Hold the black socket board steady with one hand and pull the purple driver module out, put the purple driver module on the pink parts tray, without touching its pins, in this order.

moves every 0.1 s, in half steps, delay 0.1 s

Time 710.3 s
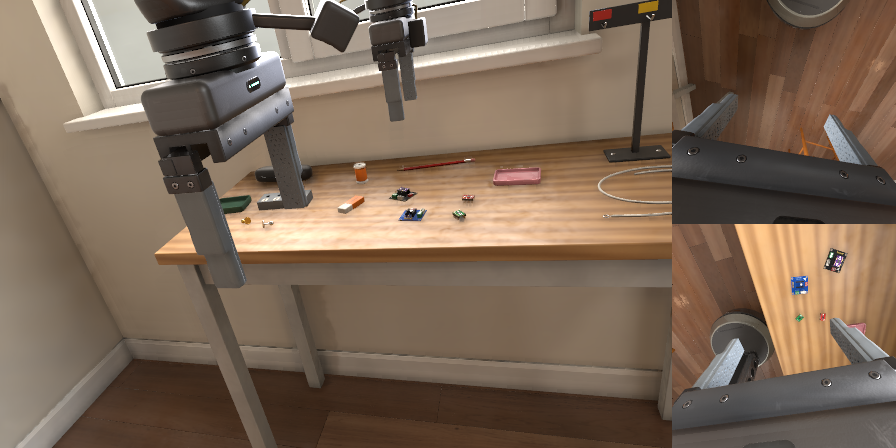C526 R515542433500600500529500596110e574448430 L476538332500600500471500404110e495439274

hold
E510498
E532492
E557486
E569483
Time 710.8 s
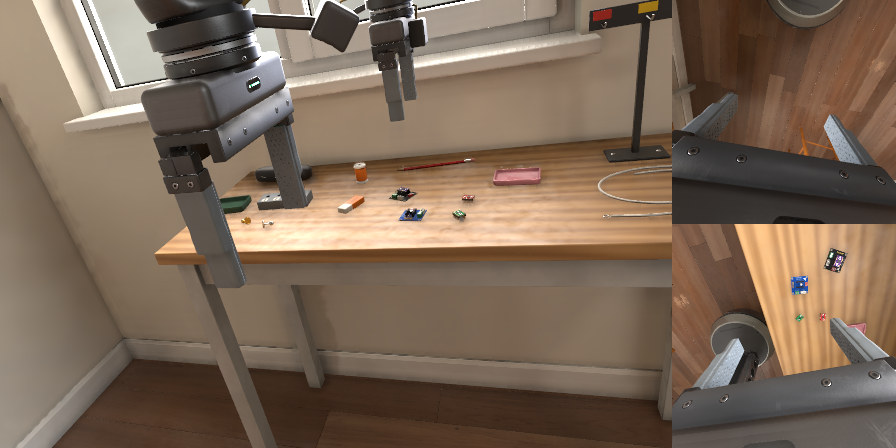C526 R515542433500600500529500596110e574448430 L476538332500600500471500404110e495439274

E558486
hold
hold
hold
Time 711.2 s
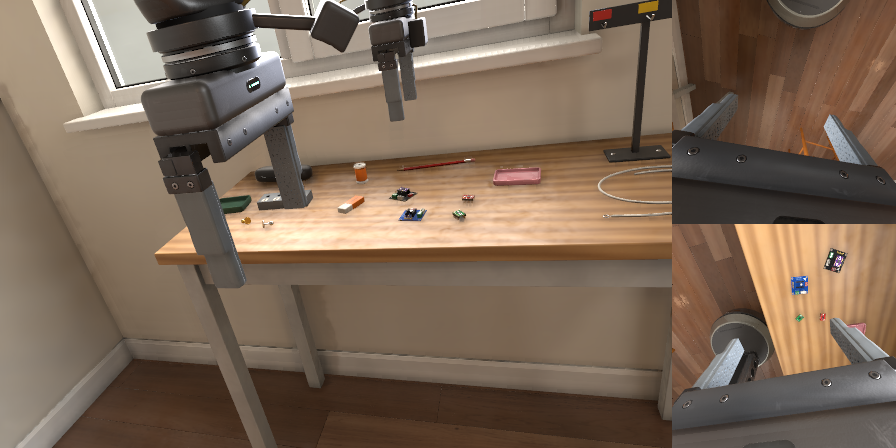C526 R515542433500600500529500596110e574448430 L476538332500600500471500404110e495439274

hold
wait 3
R500502500 L500504500
R500512500e500512500 L500512500e500512500
R500526500e500526500 L500526500e500526500
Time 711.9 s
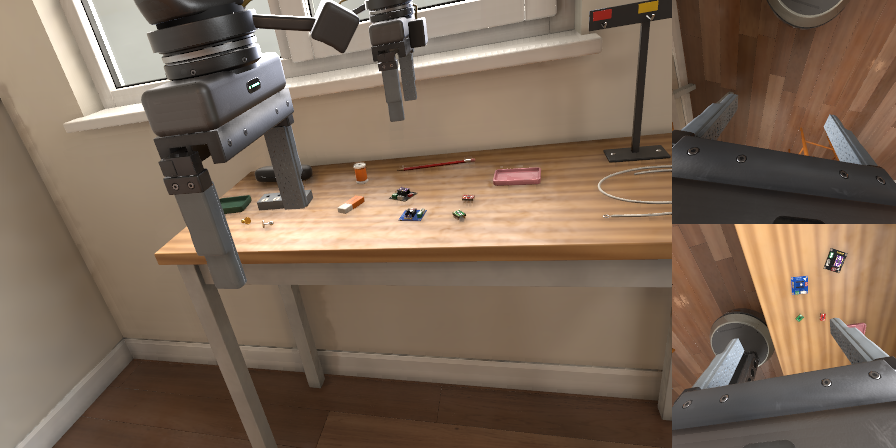C526 R515543433500600500529500596110e573449430 L476539332500600500471500404110e495440274

R500540500e500540500 L500538500e501540498
R500550500e499548502 L500550500e498548499
R500558500e498554504 L501560498e495554502
R501556498e498552504 L501556498e497552501
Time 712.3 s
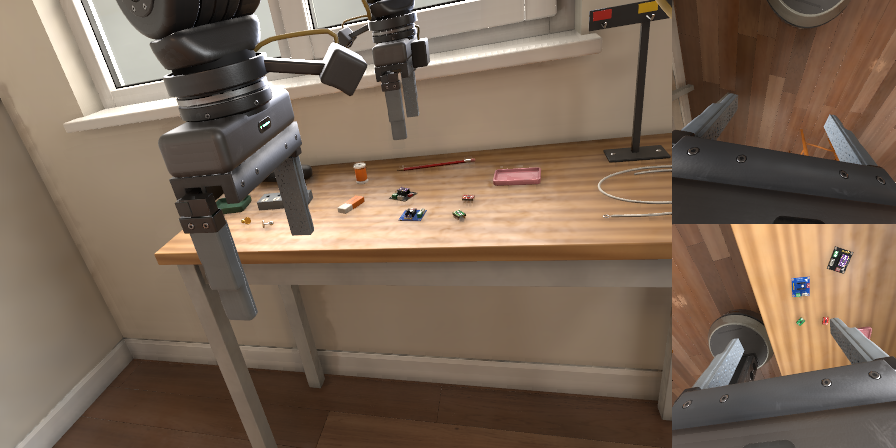C526 R515553433500600500529500596110e573458431 L476548332500600500471500404110e495448274

R500548500e500548500 L500548500e500548500
R501544498e500546500 L500544500e502546501
R501544498e500546500 L500546500e500546500
R501546498e500546500 L500548500e500546500
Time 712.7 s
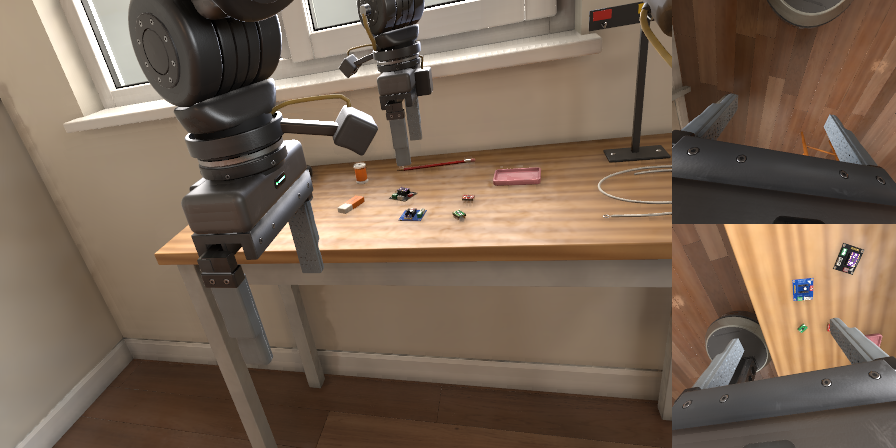C526 R515562433500600500529500596110e573467431 L476558332500600500471500404110e494458274

R500546500e500546500 L500546500e500546500
R500546500e500546500 L500546500e500546500
R500546500e500548500 L501544498e500546500
R500544500e500546500 L500544500e501546498
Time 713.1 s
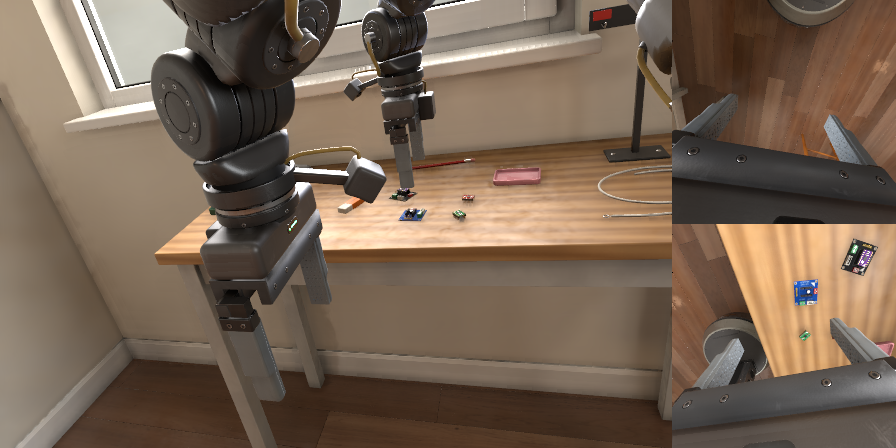C526 R515571433500600500529500596110e573476431 L476567332500600500471500404110e494467274

R500544500e500546500 L500544500e501546498
R498544499e500546500 L500546500e500546500
R500546500e500546500 L501546498e500546500
R500542500e501544498 L501542498e503544499
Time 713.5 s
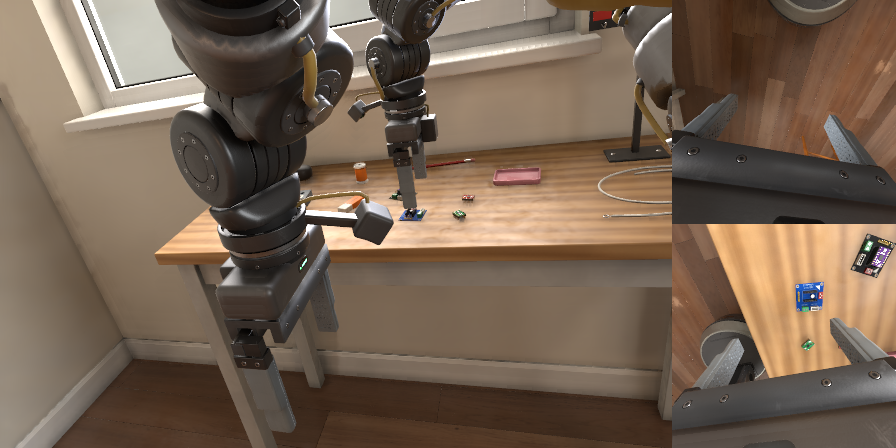C526 R515580433500600500529500596110e573485431 L476576332500600500471500404110e494476274

R500534500e504540495 L500534500e506540496
R501522498e502528494 L500522500e505530498
Re501514498
hold
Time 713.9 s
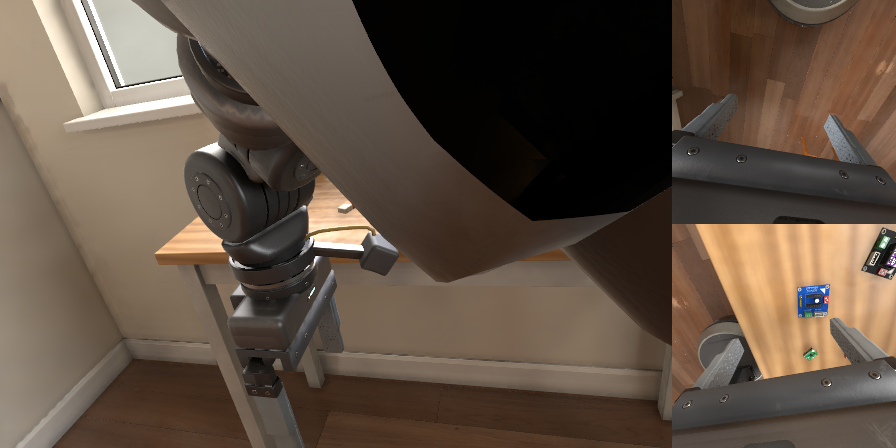C526 R515585433500600500529500596110e574491430 L476581332500600500471500404110e495481274

hold
R500502500
hold
R500500500500500500460 L500502500500500500460
R500500504500496500460 L502500501500494500460
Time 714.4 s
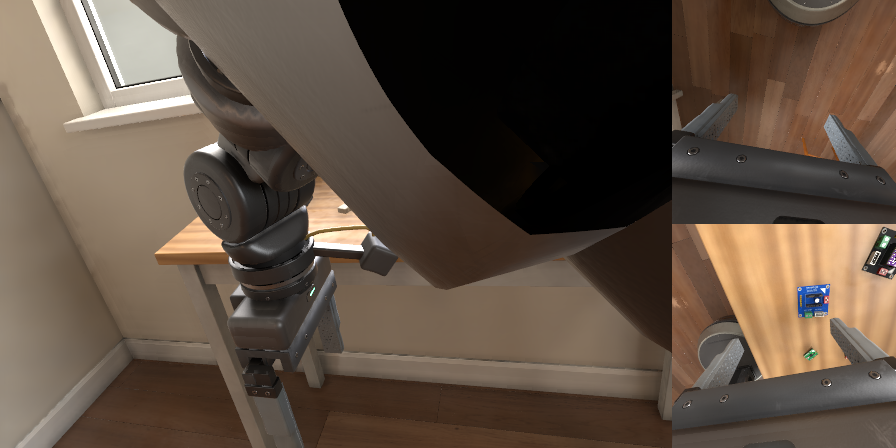C526 R515585433500600500529500596110e574491430 L476581332500600500471500404110e495481274

R500500511500490500460 L504496502500486500460
R496498529500476500460 L510492507500466500460
R495496546500460500500 L516486513500444500463
R495496563500448500500 L523484518500426500500
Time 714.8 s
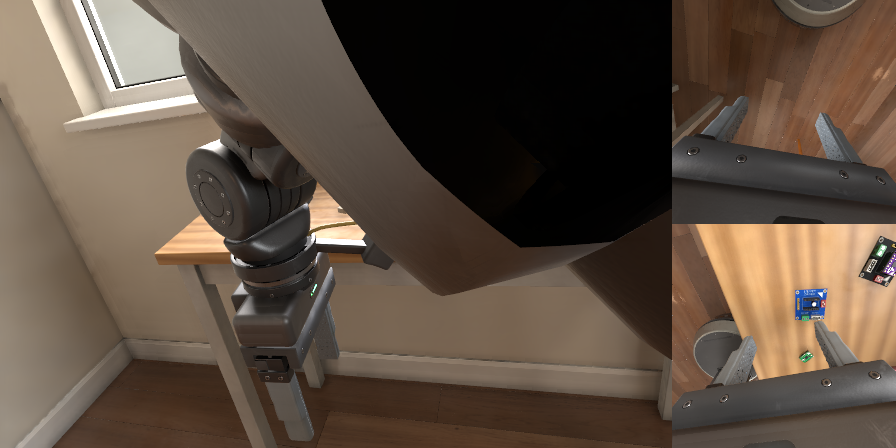C526 R515585436500600500519500598062e573491430 L477580333500600500486500401071e495481274

R496496570500442500500 L525482522500418500500
R494496574500440500500 L529482528502418494500
R494498574502438501500 L533482540506422487500
R494504574502436501500 L540486563517432470500
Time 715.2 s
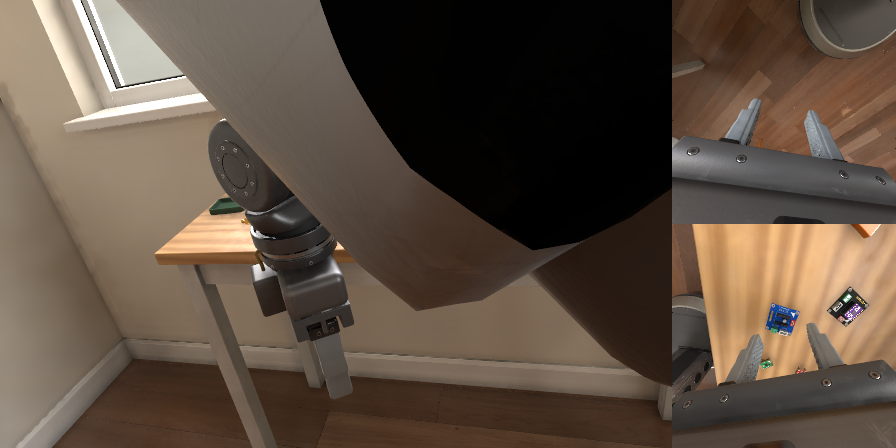C526 R514584450500600499481501598056e570491430 L482576337502600501538500408056e493484275

R494508574502436501500 L546492590528444455500
R495510572502438501500 L553494610543454445500
R493510567502444501500 L555496620553460442500
R495508552500456500500 L558496623560462445500
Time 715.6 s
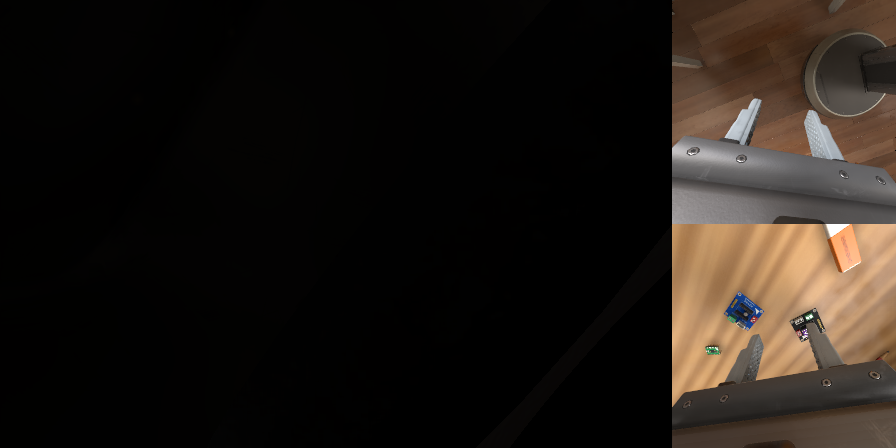C526 R513585464500600499442500582056e564493430 L491574355526593525569500428056e476498271

R497504533500470500500 L558494623563460449500
R499502517 L559494626566460452500
R499500506502496501500 L560492624570460458500e450652509
L558492619570462463500e471658527
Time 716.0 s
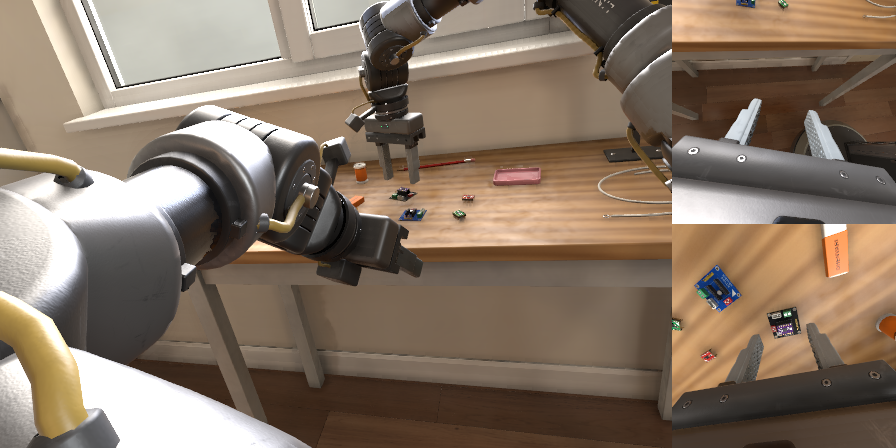C526 R512586470500600499429500570056e561494430 L502574379540563567586500448056e463525270

L555492611570464469500e493660543
L542494585555472478500
L530498557539480486500
L514496528520488493500
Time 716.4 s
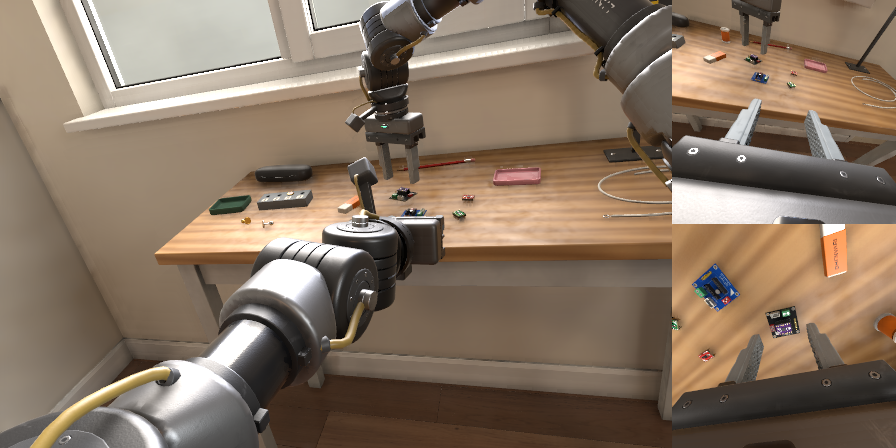C526 R512586470500600500429500570056e561494430 L511573398531524592595500468056e463550278

R501498498
hold
L501500498502500501500
hold
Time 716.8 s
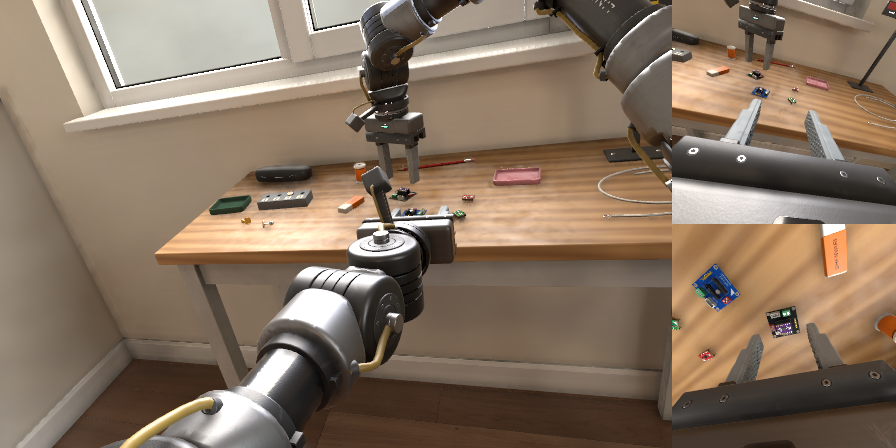C526 R512586470500600500429500570056e561494430 L513572400528518594596500471056e464553279

L500500500
R500502500
R500508500
R500516500
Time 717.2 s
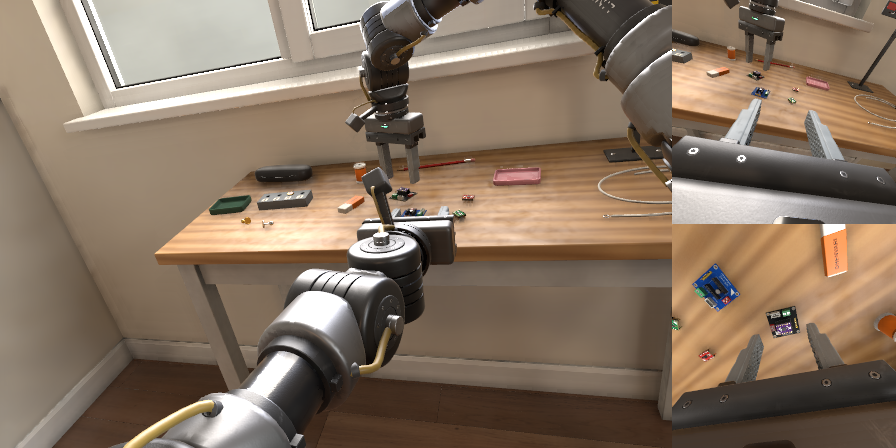C526 R512586470500600500429500570056e561494430 L512572400528517594596500471056e464553279

R501528498
R501536498
R501536498
R500528500
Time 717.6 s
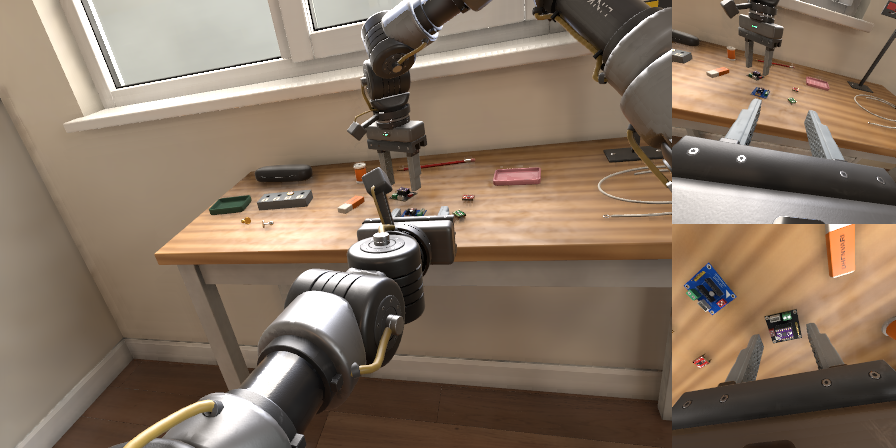C526 R512592470500600500429500570056e561497432 L513572400528517594596500471056e464553279

R500516500
R500508500
hold
hold
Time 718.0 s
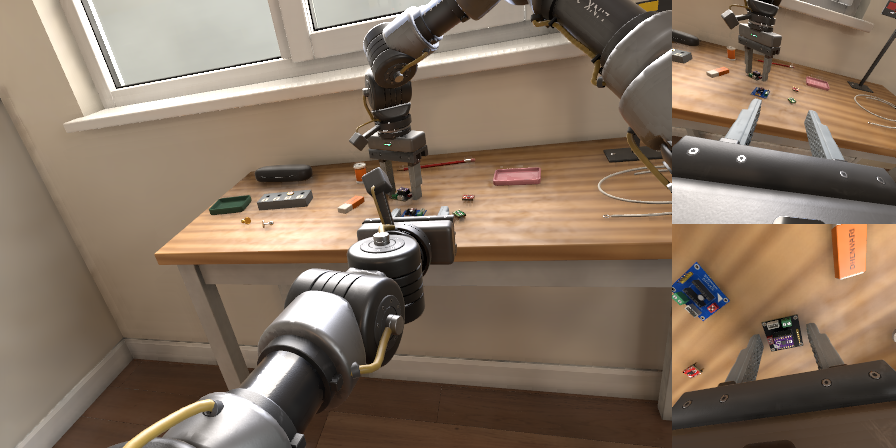C526 R512595470500600500429500570056e560499433 L513572400528517594596500471056e464553279

R501500498500500500479
hold
hold
R500500500
hold
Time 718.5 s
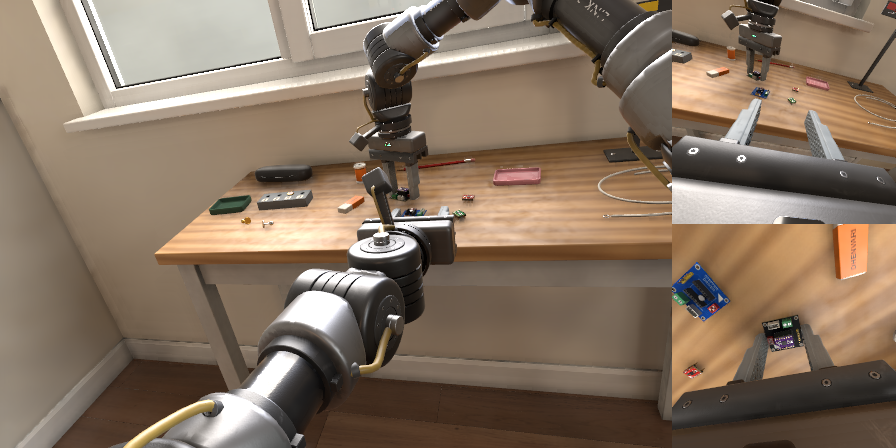C526 R512595470500600500429500570041e560499433 L513572400528517594596500471056e464553279

hold
R500498500
R500494500500500500490
R500486500
R500474500
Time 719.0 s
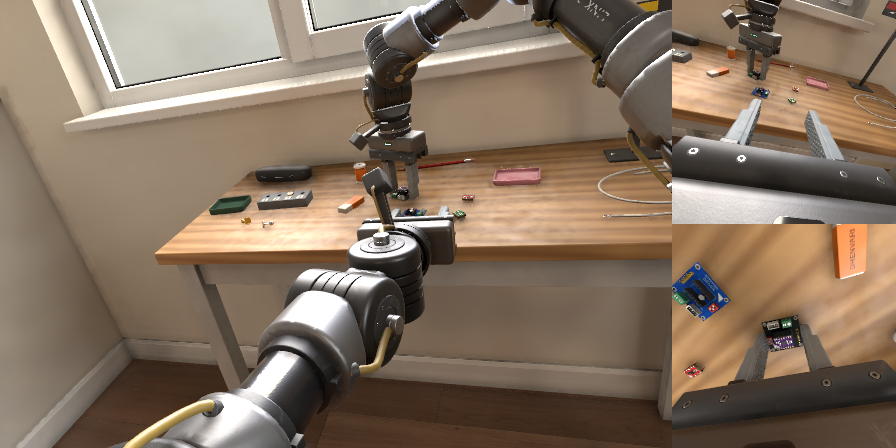C526 R512594470500600500429500570041e560498433 L512572400528517594596500471056e464553279

R500468500
R501472498
R501482498
hold
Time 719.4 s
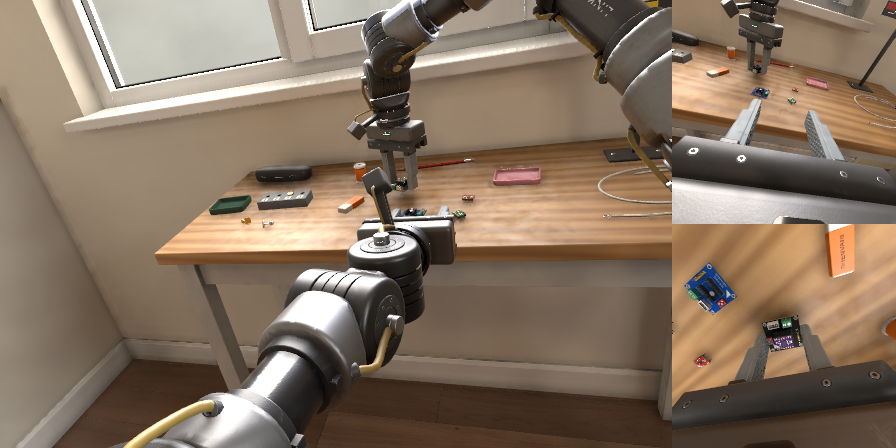C526 R512589470500600500429500570041e561496431 L513572400528517594596500471056e464553279

hold
hold
R498492499 L502506505
R499482497 L505514513
R501472487500506500500 L509530530
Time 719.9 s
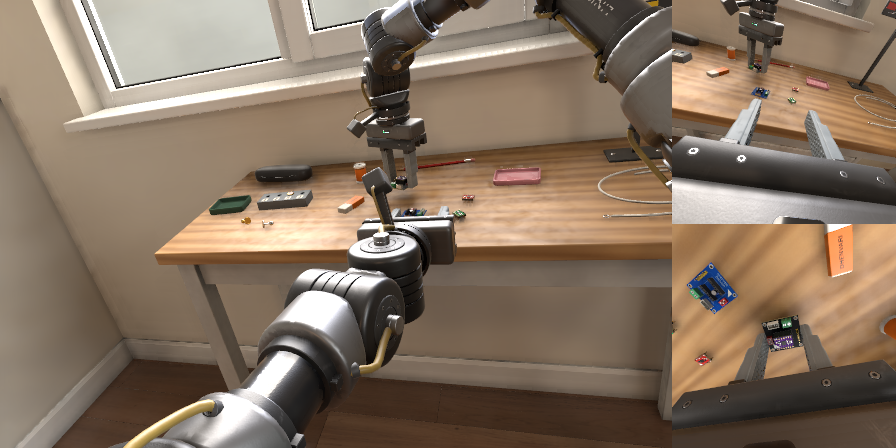C526 R512588470500600500429500570041e561495431 L513573401528517594596500471056e464554280

R504468476500514500500 L514544543
R507474459500526500500e529488497 L518556554
R510484447500534500500e535494504 L517556551
R511494439500538500500 L511542540
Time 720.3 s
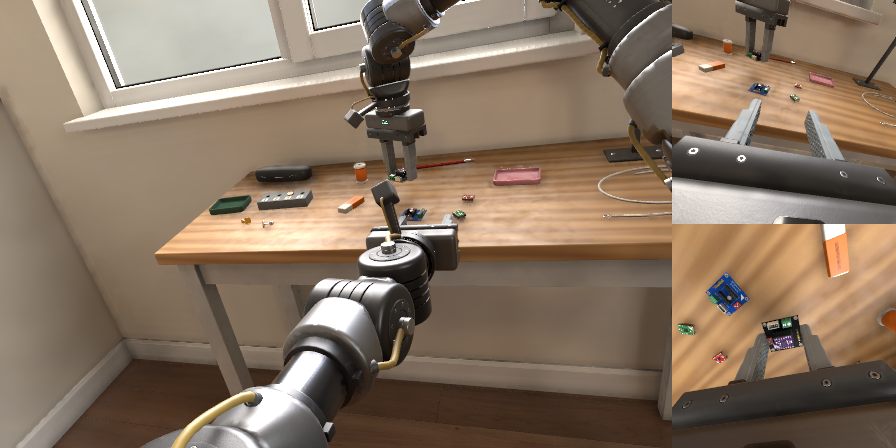C526 R513583464500600500438500578041e566492430 L515582409529517594596500471056e470561288

R510498437498540499500 L507524525
R510500432498542499500 L502510510
R510500432498542499500
R509500434500540500500
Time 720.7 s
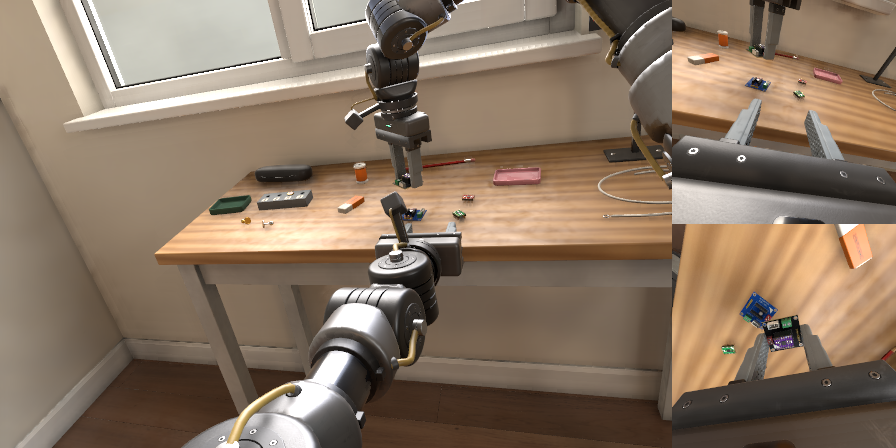C526 R515583452500600500461500592041e573492431 L517586414529517594596500471056e473564291

R510498437500540500500
R509498434498540499500
R511500435498542499500
R510500437498540499500
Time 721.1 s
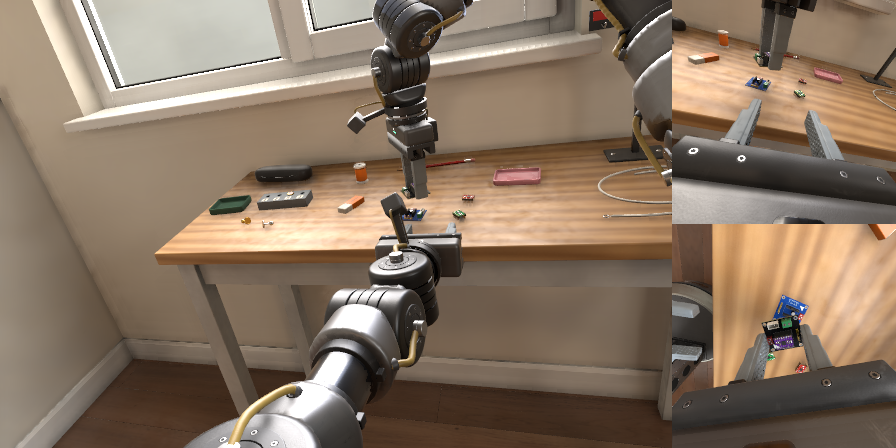C526 R517583440500600500487500599041e576491431 L517586414528517594596500471056e473564291

R509500434500542500500
R510500437500540500500
R509504439500538500500
R507516449498532499500
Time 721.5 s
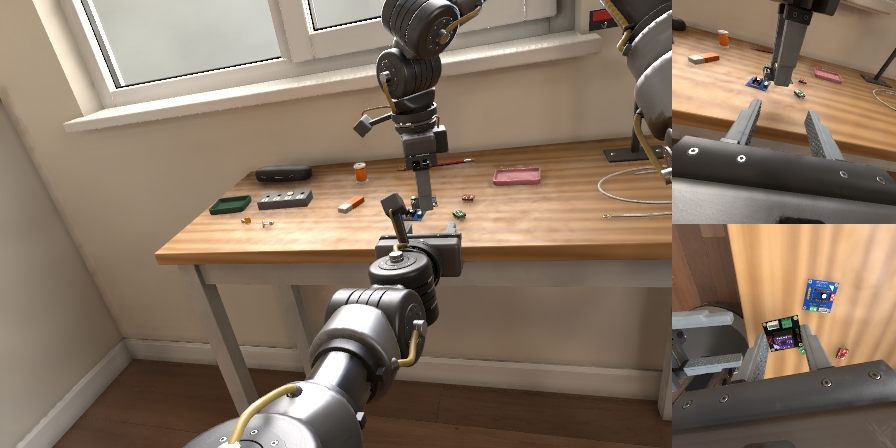C526 R519583427500600501515499599041e578491430 L517586414528517594596500471056e473564291

R506532461498524499500
R503548477498514499500
R502552490
R501542498499502502500
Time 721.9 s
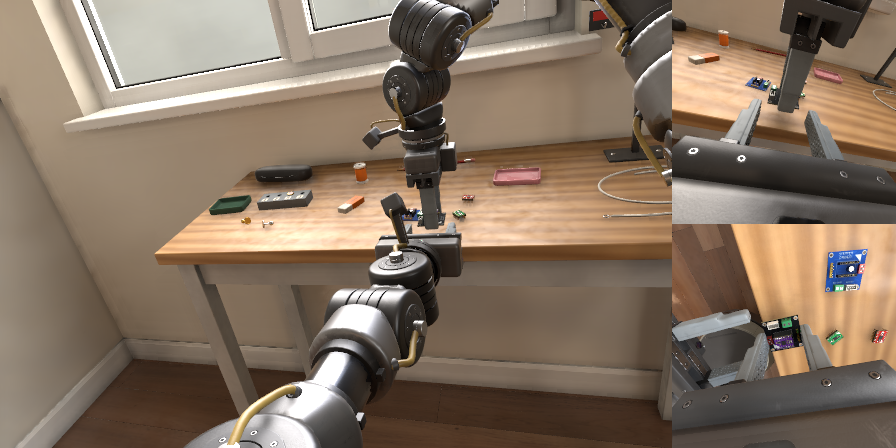C526 R519590421501600500529500596041e574494432 L517586414528517594596500471056e473564291

R500528500
R501516498
R501508498500500500511
hold
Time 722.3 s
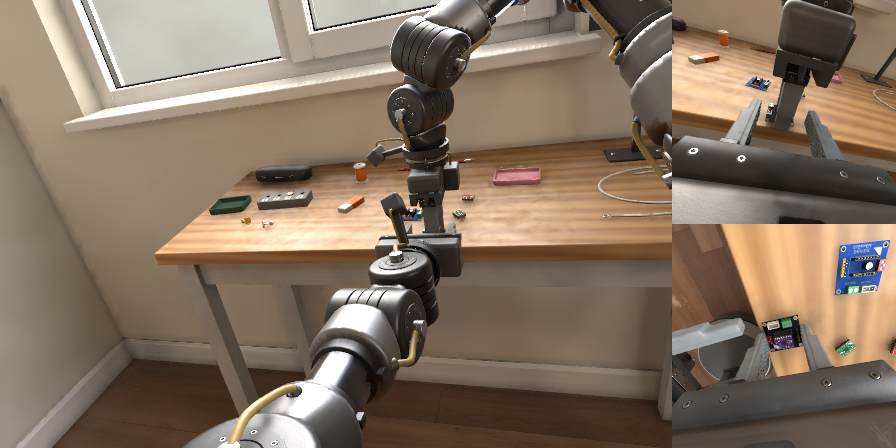C526 R520595421500600500529500596041e573496434 L517586414528517594596500471056e473564291

R500500500
hold
hold
R500496500
R500492500
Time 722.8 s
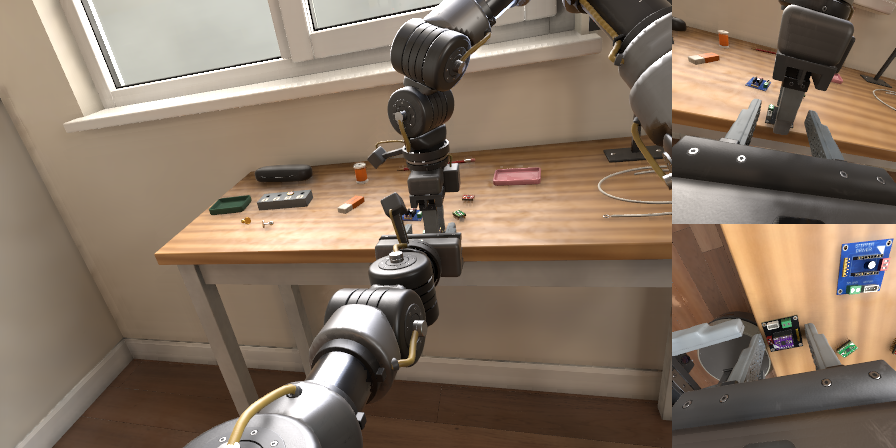C526 R520595421500600500529500596052e573496434 L517586414528517594596500471056e473564291

R500484500
R500478500
R498478499
R500484500
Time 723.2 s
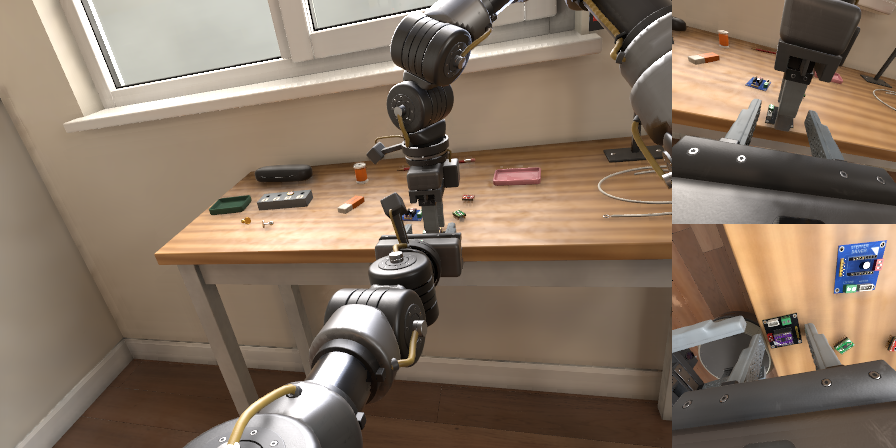C526 R520592421500600500529500596052e575494433 L517586414528517594596500471056e473564291

hold
R500498500
hold
hold
R501500498500500500476 L502502505500500500497
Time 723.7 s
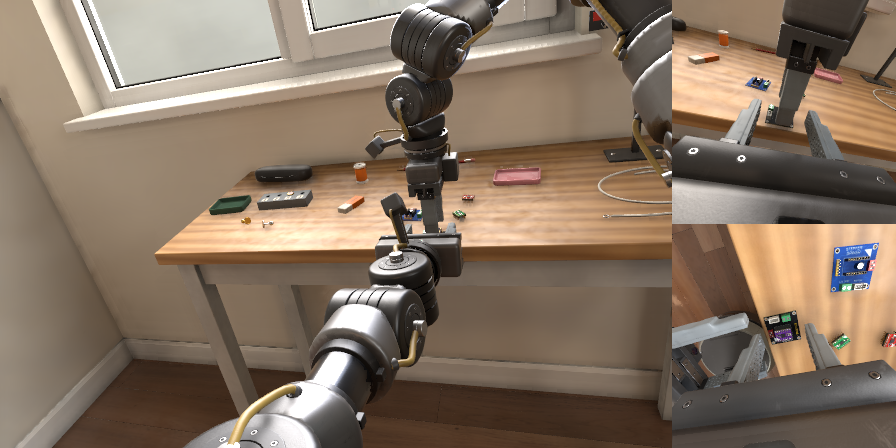C526 R519591421500600500529500596052e575494433 L517586414528517594596500471056e473564291

L505508513
R500504500 L509516525
R500506500 L511524535500502500500
R500508500 L511526535
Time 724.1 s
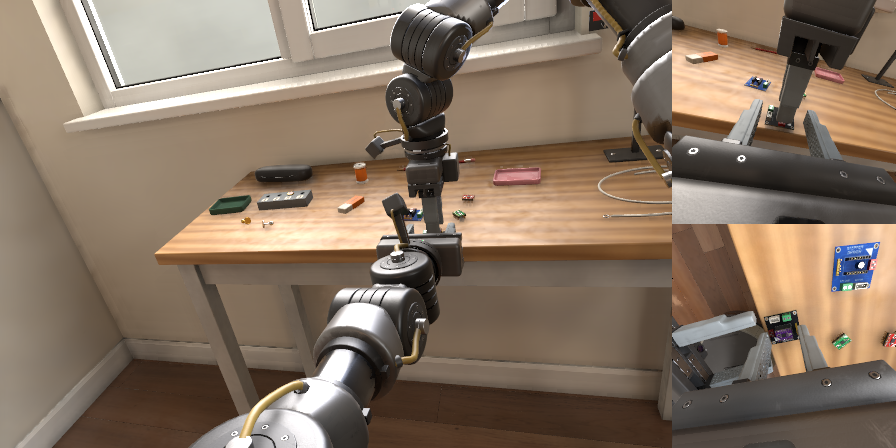C526 R519591421500600500529500596028e575494433 L518588417528517594596500471053e476566294

R501506498 L508522527
R501504498 L504514515
R501502498 L503508508
hold
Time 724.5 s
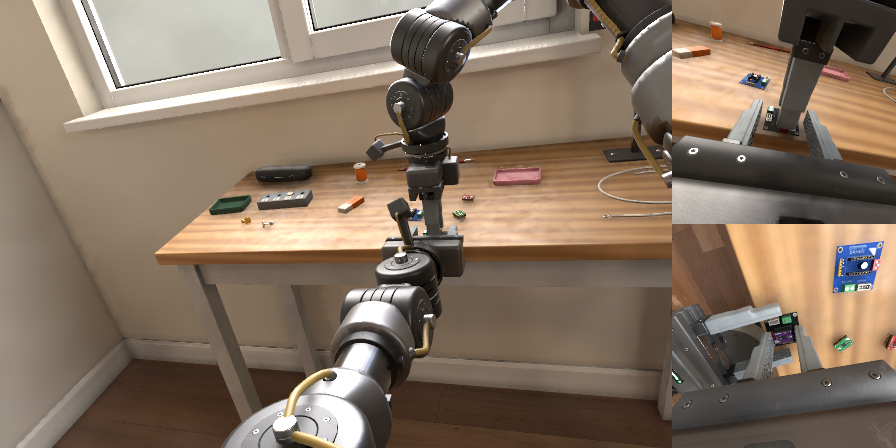C526 R520592420500600500529500596028e574494433 L519592422529517594595500470053e480568298

hold
hold
R500500500500500500472 L498500499500500500472
hold
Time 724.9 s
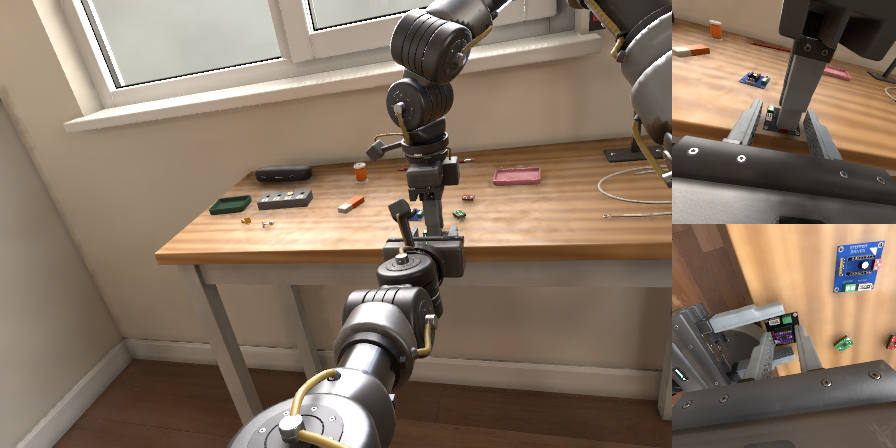C526 R520592420500600500529500596028e574494433 L519593422529517594595500470053e480568298

hold
hold
R501500498500500500500
hold
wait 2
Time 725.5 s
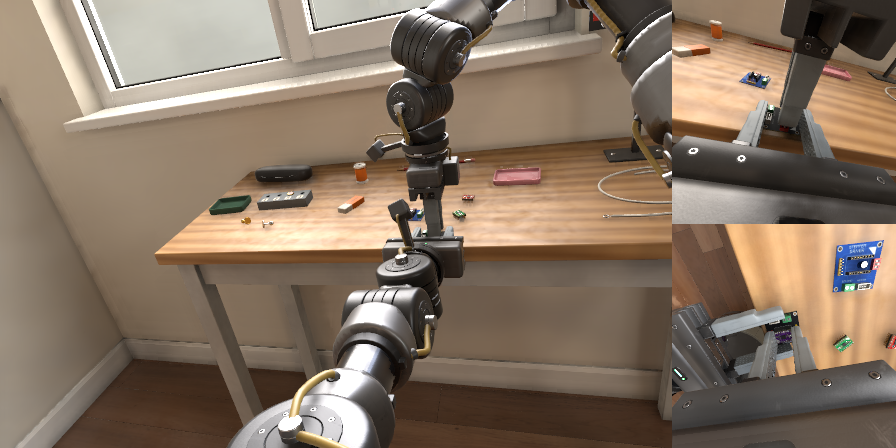C526 R520592420500600500530500596020e574494433 L519593422529517594596500470041e480568298

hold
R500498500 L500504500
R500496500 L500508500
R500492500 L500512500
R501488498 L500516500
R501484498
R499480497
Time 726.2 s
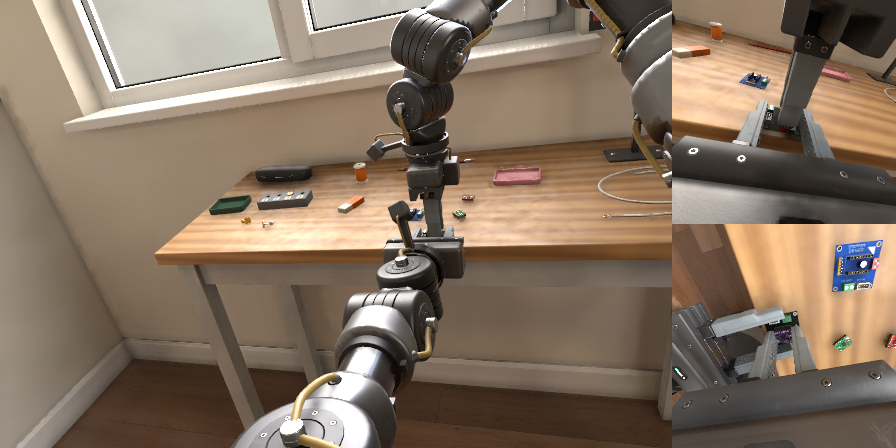C526 R520592421500600500530500595020e575494433 L519593422529515594595500470041e480569297

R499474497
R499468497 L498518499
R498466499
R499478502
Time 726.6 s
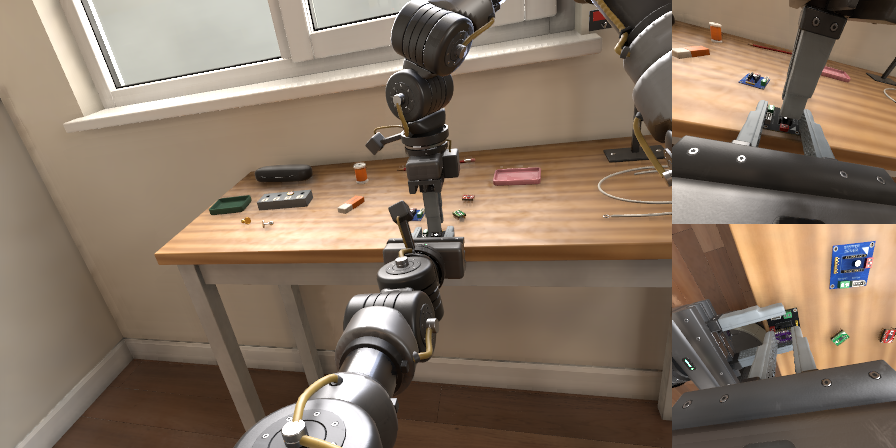C526 R520587420500600500529500596020e576492431 L519593422529516594595500470041e481569298

R497486503
R499494502
hold
hold
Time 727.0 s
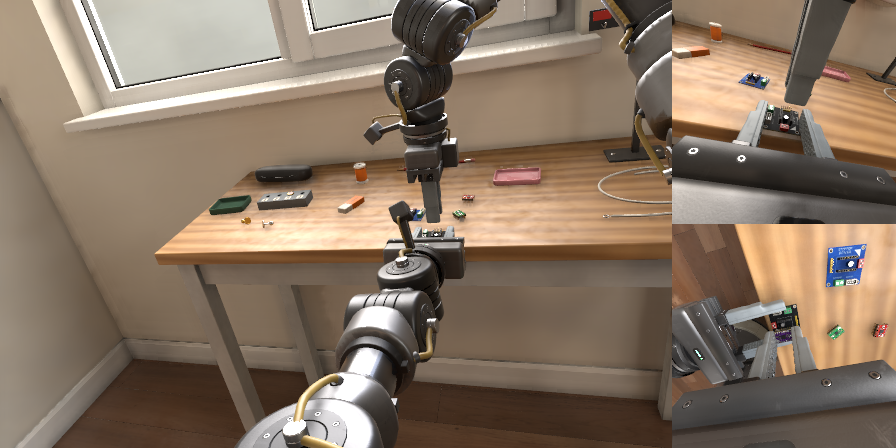C526 R520585420500600500529500596020e577491431 L519593422529516594595500470041e480569298

hold
hold
hold
R497502501
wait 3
R502494505 L498514499
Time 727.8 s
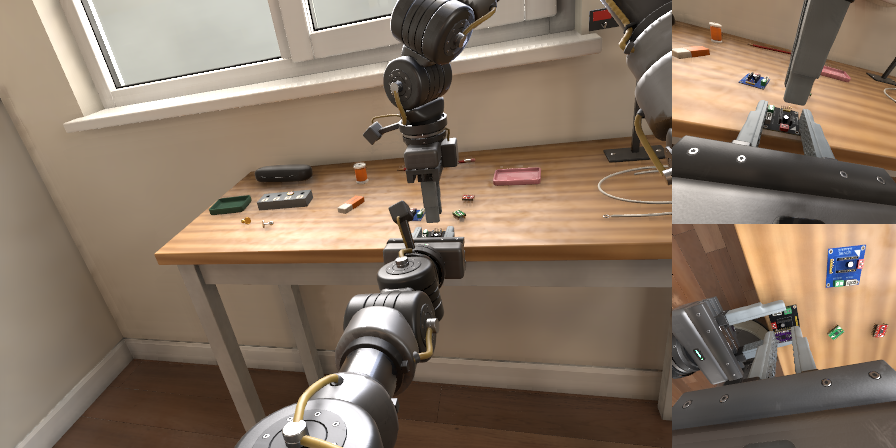C526 R520585420500600500529500596020e577491431 L519593422529516594595500470041e480569298

R507488509 L498512499497500501515
R526484526500502500500 L498506499
R548484545 L498502499
R572490566500504500500 L498500499
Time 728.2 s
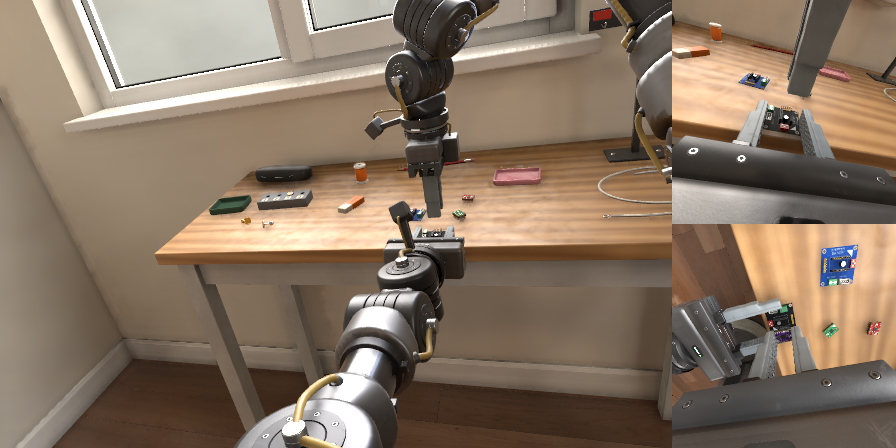C526 R523582423500600500530500595020e583491431 L519593422529516594596500471049e480569297

R584496578 L507498499
R589500582501504498500e585518504 L504496495
R590502584e577506492 L499492491
R592502585e570490478 L491482476
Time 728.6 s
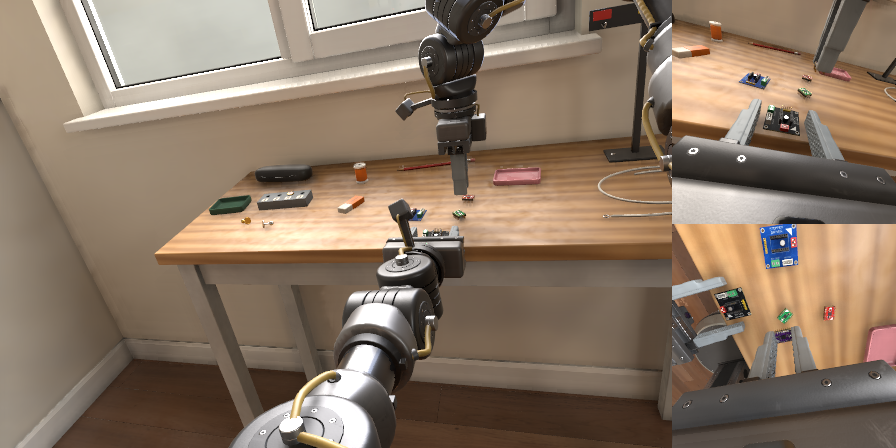C526 R538582438499600499532501595020e601496433 L519592422529517594595500470056e480568297

R594502586503504499500e565496480 L486470461
R595502587e558500481 L483454445
R591504583503504499500e549508488 L480442435
R579510573 L476430429
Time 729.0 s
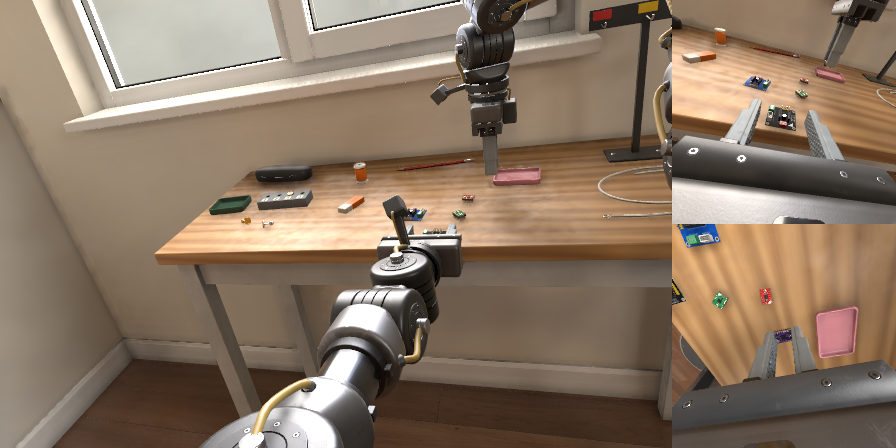C526 R556582454499600499534501594020e612496430 L516586414529517594596500471056e472563289

R565516561 L478428430
R542518540501502498500 L485444444
R520516519 L489464465
R506510507 L494484484
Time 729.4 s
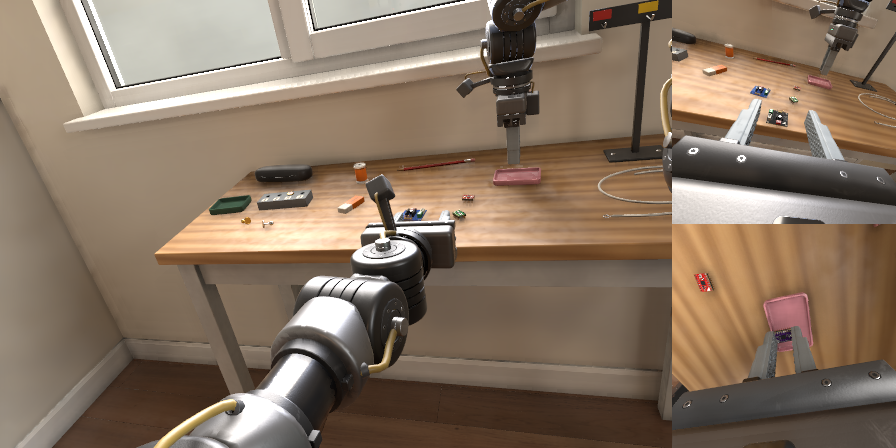C526 R567585464500600499535501594020e616499430 L513574402529517594596500471056e464555280

L498492495
hold
hold
hold
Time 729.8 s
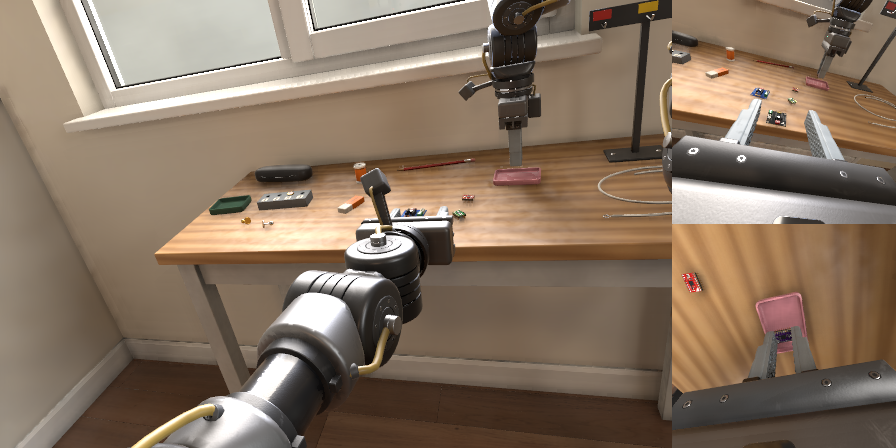C526 R567586465500600500535500594020e616499430 L512573401529517594595500470056e464554279

hold
hold
R501498498
R502498496
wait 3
